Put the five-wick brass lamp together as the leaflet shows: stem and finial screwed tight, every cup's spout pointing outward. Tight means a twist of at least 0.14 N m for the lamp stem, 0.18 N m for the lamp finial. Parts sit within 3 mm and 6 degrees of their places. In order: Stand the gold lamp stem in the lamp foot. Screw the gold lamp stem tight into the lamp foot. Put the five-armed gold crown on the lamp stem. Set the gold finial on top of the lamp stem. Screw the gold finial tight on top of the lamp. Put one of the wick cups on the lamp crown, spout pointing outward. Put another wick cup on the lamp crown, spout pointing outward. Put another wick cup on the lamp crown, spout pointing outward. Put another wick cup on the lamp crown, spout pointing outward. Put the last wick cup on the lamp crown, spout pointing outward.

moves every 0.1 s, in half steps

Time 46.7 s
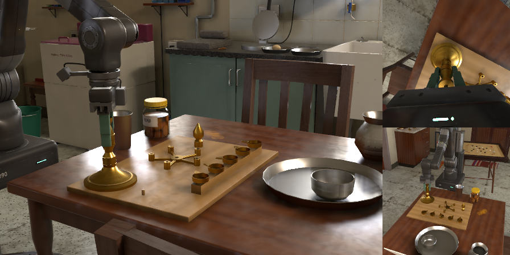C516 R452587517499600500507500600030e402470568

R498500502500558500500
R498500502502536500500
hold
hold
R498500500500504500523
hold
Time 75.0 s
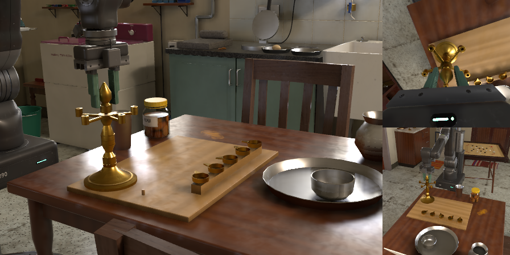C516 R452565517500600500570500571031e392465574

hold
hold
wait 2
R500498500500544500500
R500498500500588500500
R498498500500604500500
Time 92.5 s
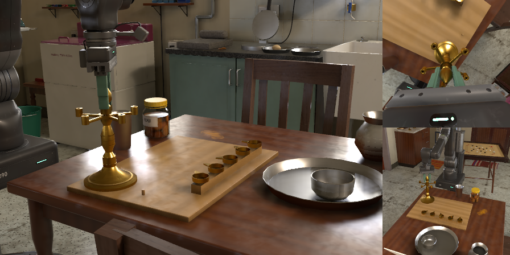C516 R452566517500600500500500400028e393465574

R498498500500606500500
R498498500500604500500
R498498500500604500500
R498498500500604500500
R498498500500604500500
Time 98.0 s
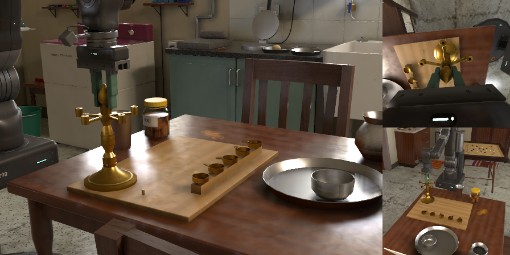C516 R452566517500600500423500563029e393465574

R498502500500588500500
R498502500500556500500
hold
hold
R498502502500500500500
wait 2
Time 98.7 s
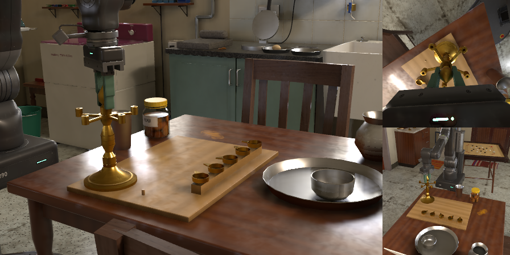C516 R452566517500600500448500586029e393465574

R498502500500524500500
R498502500500548500500
R496502502500558500500
R496502502500560500500
R498502502500560500500
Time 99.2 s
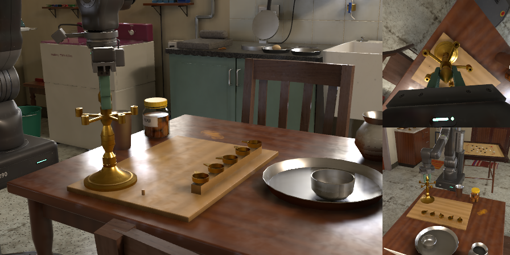C516 R452566517500600500486500599029e393465574

R496502502500560500500
R496502502500560500500
R498502502500558500500
R498502502500538500500
hold
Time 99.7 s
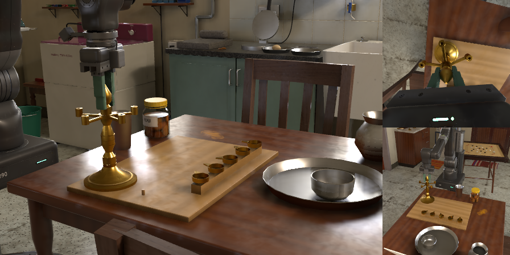C516 R452566517500600500533500594028e393465574

hold
R498502502500502500524
hold
hold
R498502502500500500500
hold
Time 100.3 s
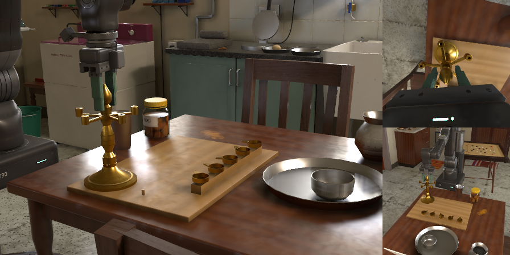C516 R452567517500600500534500594052e393465574

hold
hold
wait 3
R498484502500500500503
R500464500500498500500
R504434500500486500500
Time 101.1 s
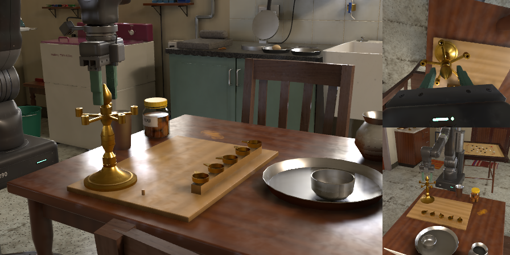C516 R452562517499600500533500595052e392464575

R514418497500470500500
R545432486500446500500
R574466477500424500500
R590506472500412500500
R590532472500410500500
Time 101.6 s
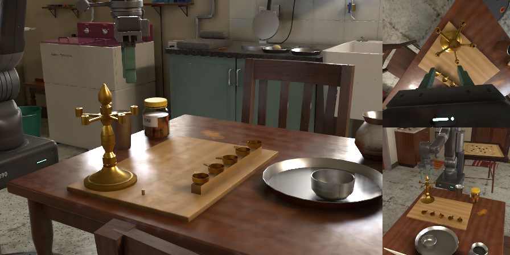C516 R469552512500600500471500596055e399468572

R584550475500412500500
R578560477500412500500
R572566478500410498500
R570570478500410498500
R565574480500412498500
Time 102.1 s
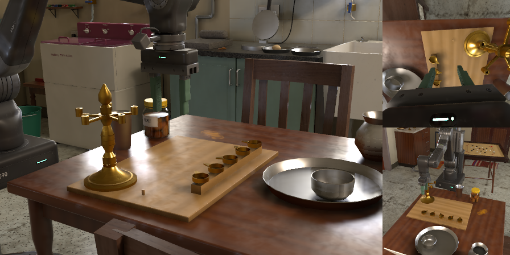C516 R489570505499600500410500543055e419482562

R561580483500412500500
R553582483500412498500
R545584486500416498500
R529578489500434498500
R518568494500454500500
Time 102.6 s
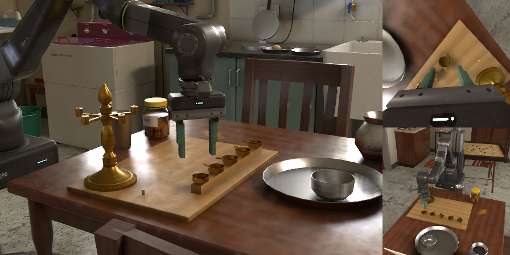C516 R501590501500600500403500477055e434497556

R508548497498476500500
R502530502
R498512502500500498500
R498502500
hold
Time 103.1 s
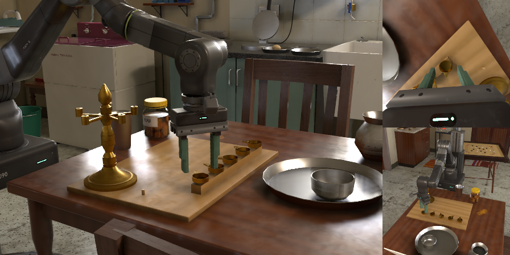C516 R502598501500600500406500467055e436501554

hold
hold
R500514500
R500528500
R500532500
R500522500
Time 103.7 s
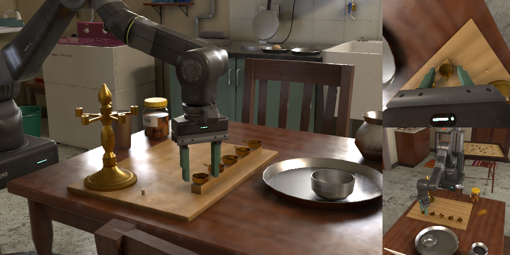C516 R502603501500600500406500467055e438503554

R498510500
hold
hold
R498500500500500500460
R498500500500500500460
R498498500500500500460
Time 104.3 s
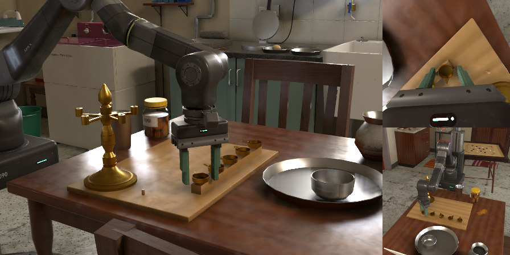C516 R502604501500600500406500467055e438504553

hold
R500498502500500500460
R500498502500500500490
R498498500500500500490
R498498500500500500490
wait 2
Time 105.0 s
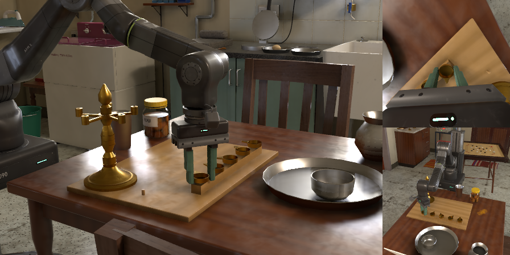C516 R502604501500600500406500467037e438504553

hold
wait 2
R498490500
R498478500
R498460500
R496442502500502500500
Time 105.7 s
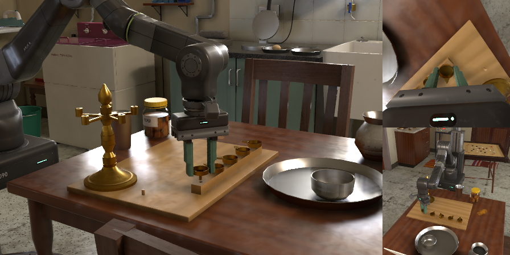C516 R502598501500600500405500467037e437502554

R491418507500504500500
R479400512500506500500
R462396523500510500500
R447404533500512500500
R431414542500512500500
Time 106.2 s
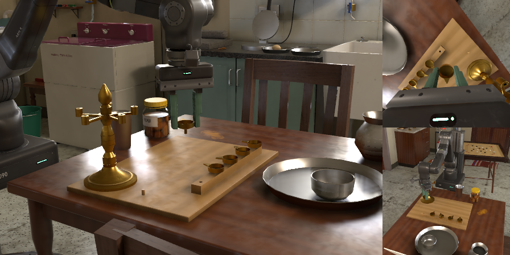C516 R493573506500600500403500475037e426487560

R422424547500512500500
R416436552500512500500
R412446554500512502500
R407454556502512502500
R405464559502512500500
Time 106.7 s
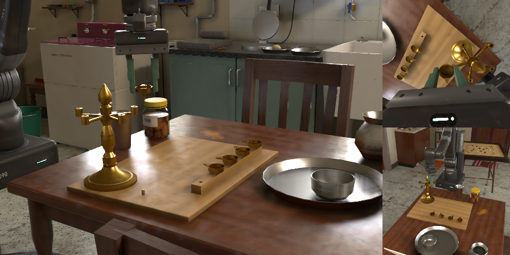C516 R470558521501600500401500486037e403469573

R403476559500512500500
R409490556500512502500
R428510544500508502500
R448526531500506502500
R471528517
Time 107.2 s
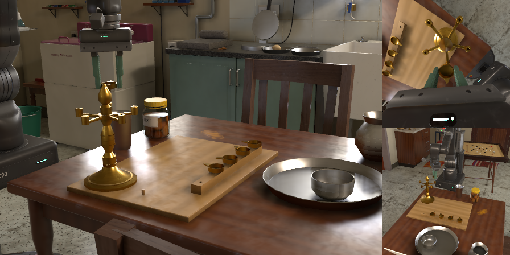C516 R452559532500600499400500494037e385461583

R489520507
R498512500
hold
R500500500
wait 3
R498500500
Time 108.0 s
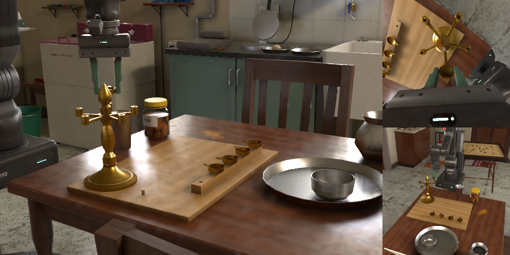C516 R451562533500600499400500495037e385461583

R498504500
R498508500
R498510500
R498508500
R498508500
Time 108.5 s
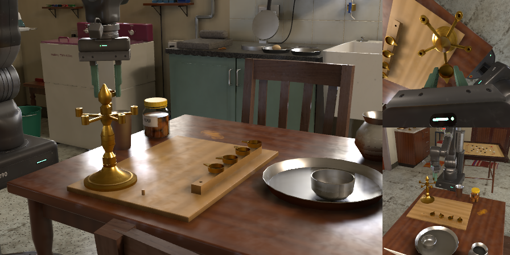C516 R451564533500600499400500495037e386461583

R500508500
R500508500
R498508502
R498508502
R498506500
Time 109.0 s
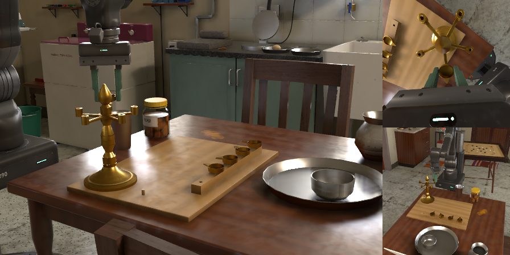C516 R451567533500600499400500495037e387462582

hold
hold
hold
R500500500500500500517
hold
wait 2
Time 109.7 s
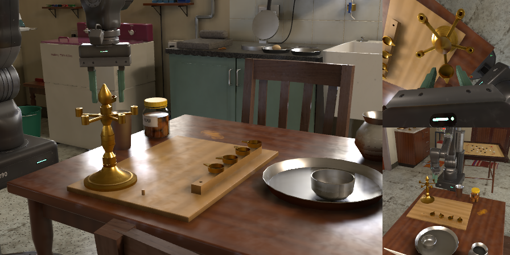C516 R451567533500600500400500495054e387462582

hold
hold
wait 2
R498484502
R502470500500498498500
R529460491500490498500
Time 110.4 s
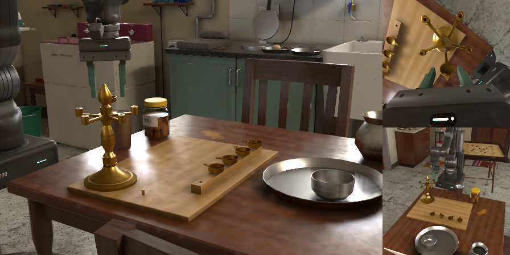C516 R452563533500600499400500493054e386461583

R561460483500482500500
R588478476500470502500
R604502471500462500500
R612522468500460500500
R610530470500460500500
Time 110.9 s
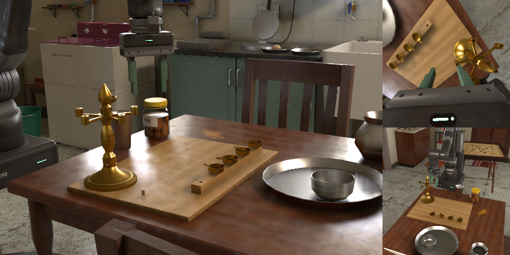C516 R478562525500600500407499463054e404469575

R606540471500460498500
R602550471500460498500
R596562474500460498500
R588572476500460500500
R572582480500460498500
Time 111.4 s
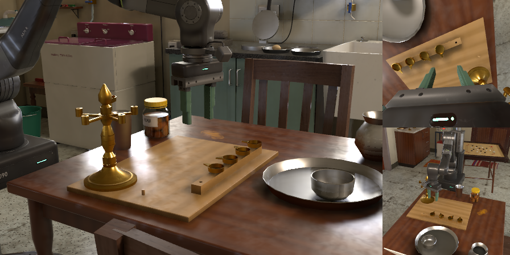C516 R502576518499600500425500434054e429487566

R557590483500462498500
R535582489500472498500
R520570494500482498500
R506548499
R500530500
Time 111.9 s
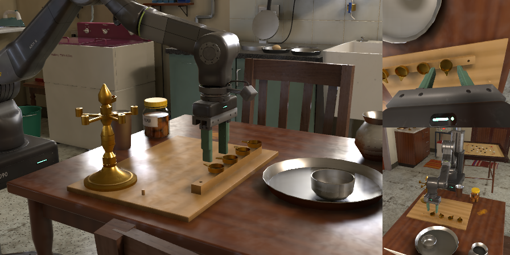C516 R511597515500600500441500419054e440501562

R498512500
hold
R498498500500498500500
hold
R498498500500500500500
hold
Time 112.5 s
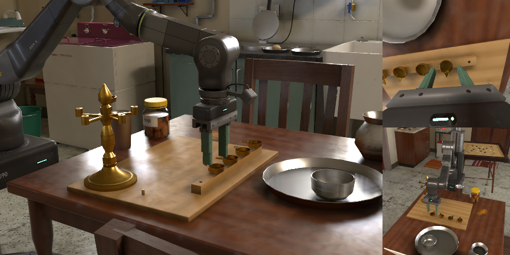C516 R511598515500600500442500419054e440501562

hold
R498514500500504500500
R500528500500508500500
R500530500
R500522502
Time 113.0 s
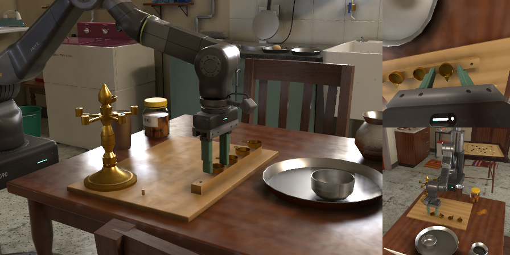C516 R511603515500600500439500421054e442504561

R498512502
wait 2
R498498500500500500460
R498498500500500500460
R498498500500500500460
R498498500500500498460
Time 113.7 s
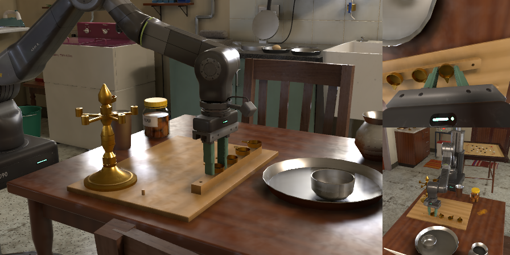C516 R511604515500600500439500421038e442504561

R498498500500500498490
R498498500500500500490
R498498500500500500490
hold
hold
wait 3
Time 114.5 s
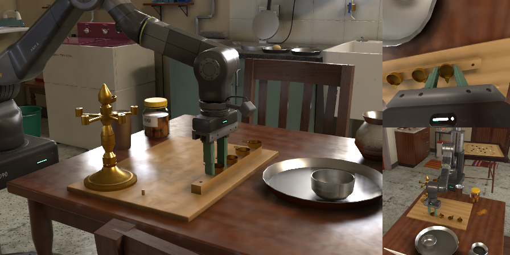C516 R511604515500600500439500421037e442504561

R498488500
R498476500
R498460500
R496442500
R488418501500498500500
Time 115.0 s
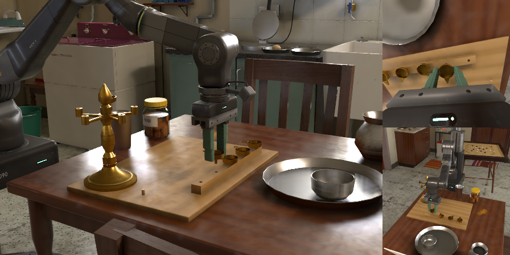C516 R511594515500600500439500421037e440501562

R474400502500494500500
R456394504500490500500
R440398503500488502500
R426406504500486502500
R418414505500486500500
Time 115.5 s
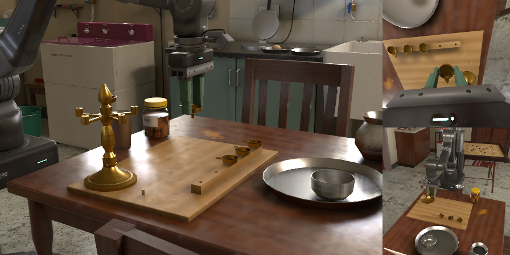C516 R497568516500600500448500415037e425484566

R410420506500486500500
R404428506500486502500
R400436507500486502500
R396442507500486502500
R392448509500486502500
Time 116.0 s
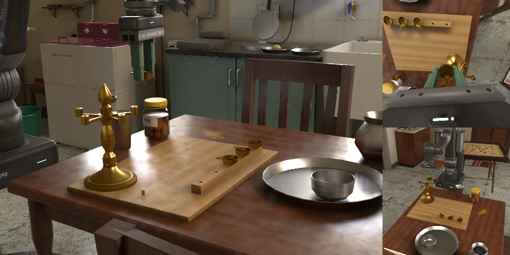C516 R473551518500600500458500409037e402469573

R388458508500488502500
R384474508500488502500
R384494508500486500500
R396524507500486500500
R412550508500488502500
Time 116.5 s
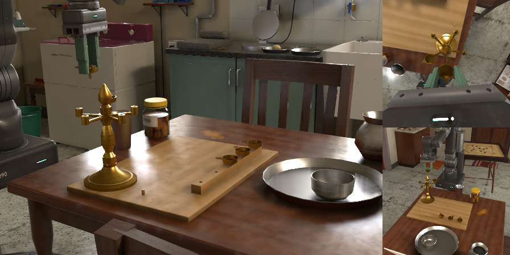C516 R442549521500600500471500404037e380460582

R444564505500492502500
R472562502
R490548501500498500500
R498528500
R500512500
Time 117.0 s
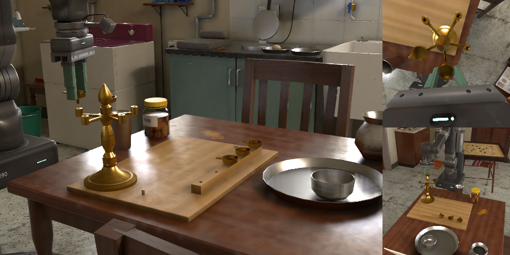C516 R436562521500600500474500403037e380460581

hold
R498500502
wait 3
R500500500
R500504500
R500508502
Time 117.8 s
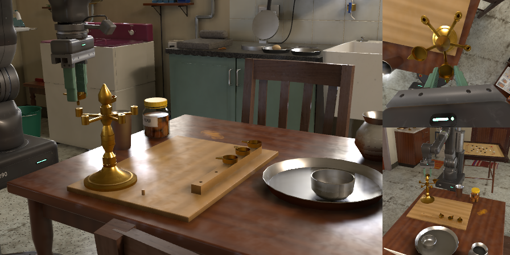C516 R436563521500600500474500403037e380460581

R500510502
R500508500
R498508500
R498508502
R498508502
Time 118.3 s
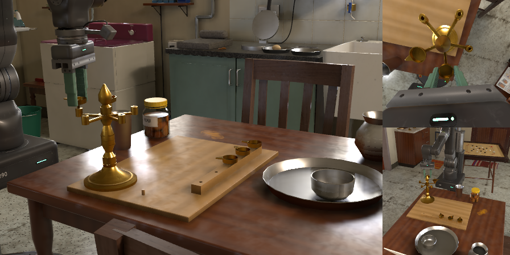C516 R436565521500600500474500403037e381461580

R500508500
R500508500
R498506500
R498502502
hold
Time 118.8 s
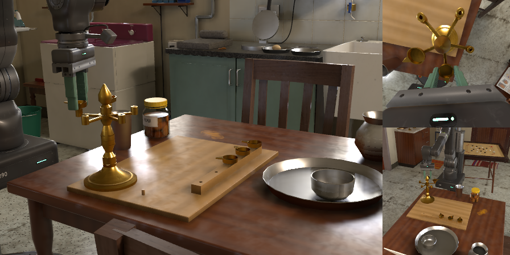C516 R436567521500600500474500403037e382461579

hold
hold
R498500500500500500517
hold
hold
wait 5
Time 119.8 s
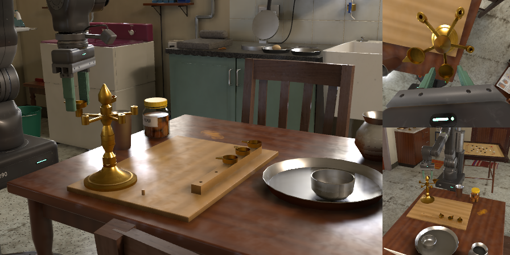C516 R436567521500600500474500403054e382461579

R500484502
R502464502
R514434503
R530416503500502500500
R565424508500506500500
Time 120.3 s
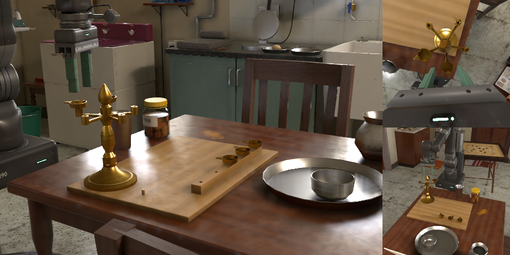C516 R439555522500600500473500404054e379460582

R597448512500508500500
R618480514500506500500
R622504513500506500500
R620524514500508500500
R618536514500508500500
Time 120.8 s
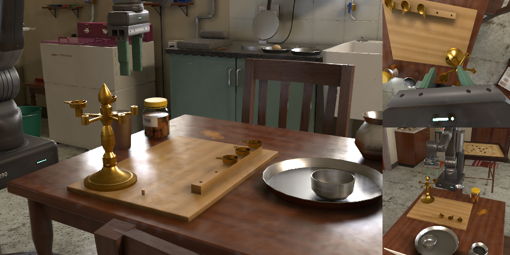C516 R469550524499600500467500406054e398466577

R614546514500506498500
R611554512500506498500
R606560513500506498500
R601568511500508498500
R597576512500508498500
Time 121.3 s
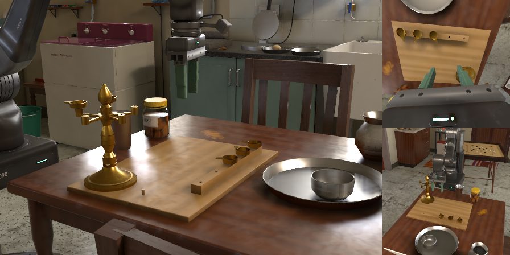C516 R499565528499600500461499408054e422481573

R591584510500506498500
R579592509500506498500
R565596506500506498500
R542590502500506498500
R524576502
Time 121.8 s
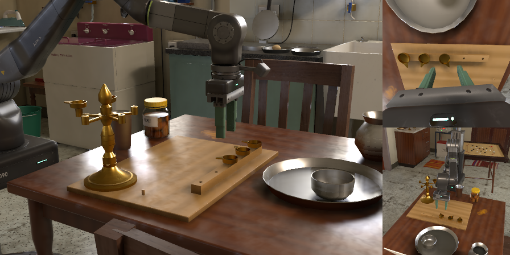C516 R519589529499600500455499410054e442499570

R508552501
R502532500
R498514498
R498504498
hold
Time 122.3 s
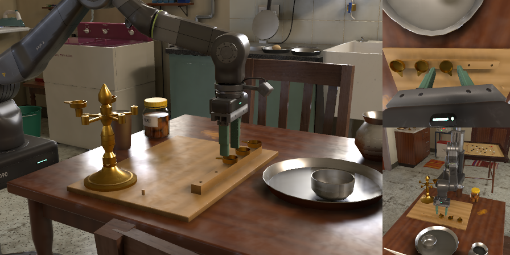C516 R520598529500600500455500411054e444503570

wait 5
R496498498
hold
R498498500
hold
R498500500
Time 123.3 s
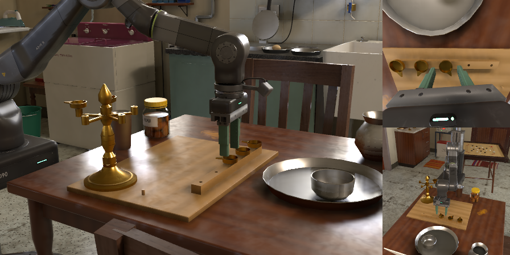C516 R520598529500600500455500411054e444503570

R498514500500498500500
R498526500500496500500
R498530500500496500500
R498522500
R498510500
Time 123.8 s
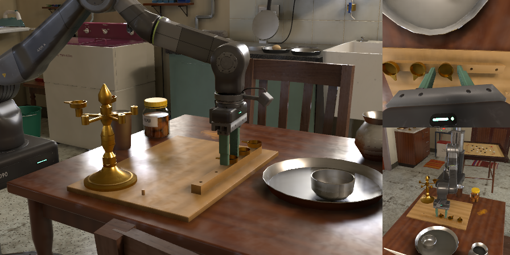C516 R520604529499600500457500410054e446506569

hold
hold
R498498500500500500460
R498498500500500500460
R498498500500500500460
R498498498500500500460
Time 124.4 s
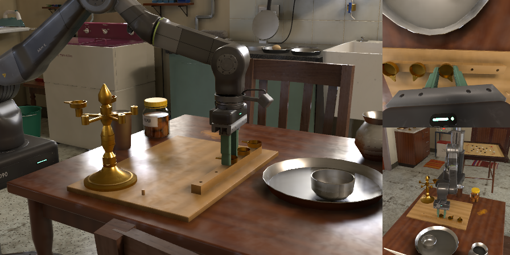C516 R520604529499600500457499410035e446506569

R498498498500500500490
R498498498500500498490
R498498500500500498490
R498498500500500500500
hold
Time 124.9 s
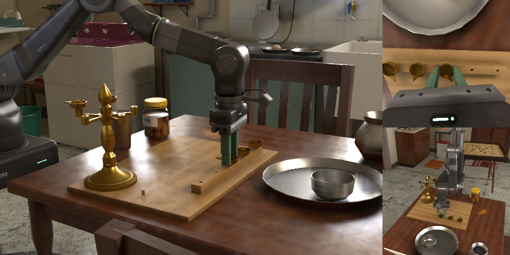C516 R520604529500600500457500410035e446506569

hold
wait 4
R498488500
R498478500
R498460500
R496444498500496500500
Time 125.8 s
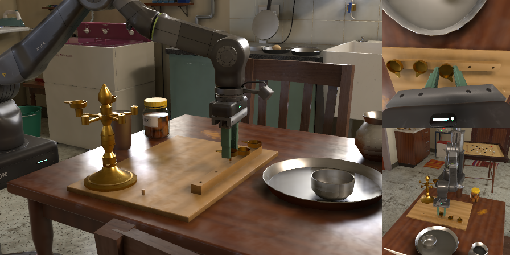C516 R520600529500600500457500410035e445504569

R483422493500472500500
R469410487500446500500
R452412480500428500500
R442426475500420500500
R433434472500416502500
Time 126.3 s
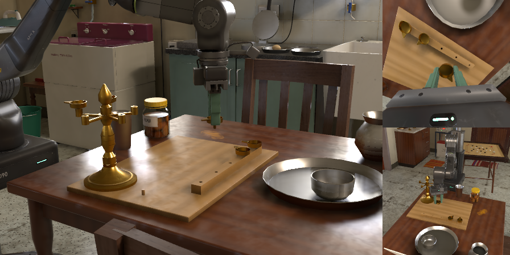C516 R511579525500600500506500400035e434491569

R429440470500414502500
R425446468500414500500
R423450469500414500500
R421454467500414500500
R421458467500414502500
